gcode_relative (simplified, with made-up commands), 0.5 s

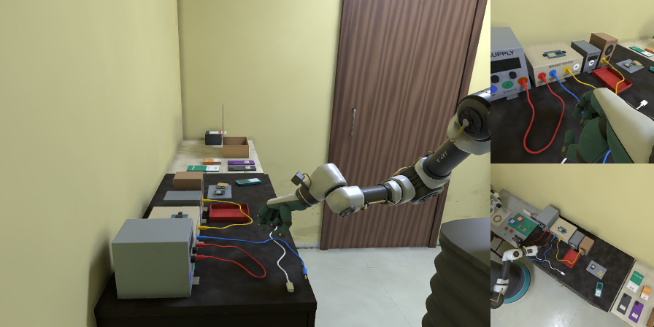R 410 -403 85, 40 23 -89, 53 -85 1, 12, tips 17 28 106, 18 66 108, 6 43 74, -10 40 66, -22 39 59. Base. Camera 624 378 538, -18 -94 -30, -98 18 1

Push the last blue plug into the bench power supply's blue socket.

G91 G1 X-73.4 Y41.1 Z-34.8 A-3.5 B5.3 C20.2 S12.6
